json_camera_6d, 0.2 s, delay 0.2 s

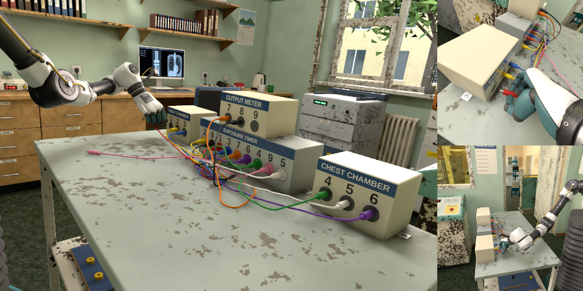R -222 -75 1148, 15 81 56, 69 32 -65, 1, tips 17 35 106, 19 57 107, 6 46 62, -10 43 56, -22 42 51. Base. Camera 1109, 8 -96 -27
{"arm": {"position": [-0.222, -0.075, 1.148], "rotation": [0.709, -0.485, 0.511, 0.688, 0.317, -0.653], "gripper": 0.001, "thumb": [0.017, 0.035, 0.106], "index": [0.019, 0.057, 0.107], "middle": [0.006, 0.046, 0.062], "ring": [-0.010, 0.043, 0.056], "little": [-0.022, 0.042, 0.051]}, "base": [0.000, 0.000, 0.000]}

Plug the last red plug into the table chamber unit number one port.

{"arm": {"position": [-0.221, -0.056, 1.156], "rotation": [0.773, -0.460, 0.437, 0.605, 0.328, -0.725], "gripper": 0.000, "thumb": [0.022, 0.057, 0.091], "index": [0.023, 0.036, 0.092], "middle": [0.006, 0.046, 0.062], "ring": [-0.010, 0.043, 0.056], "little": [-0.021, 0.042, 0.051]}, "base": [0.000, 0.000, 0.000]}
